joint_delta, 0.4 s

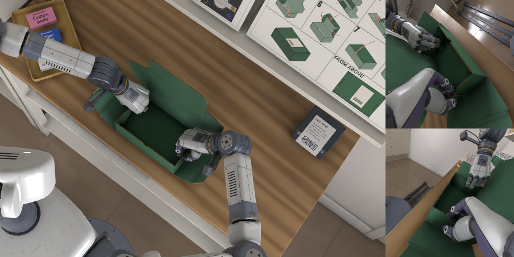R joints 50 40 -64 87 101 -71 -56, 473 -119 895, -22 6 -97, -3 100 7, 0, tips 16 36 124, 23 51 124, 6 49 124, -10 43 56, -21 42 50. L joints 78 42 -104 105 72 -41 -23, 505 101 905, 24 18 -95, -7 98 17, 0, tips 14 -34 124, 22 -48 124, 6 -49 124, -10 -43 56, -22 -42 51. Torso joints 776. Base. Camera 64 -320 2385, 31 15 -94, 60 -80 7

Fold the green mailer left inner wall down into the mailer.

R497496498485504497496500t500512496i500499500m500495497r500500500l500500501 L504502502502506496497530t501517500i501474502m500480500r500502504l501502503 B500500500
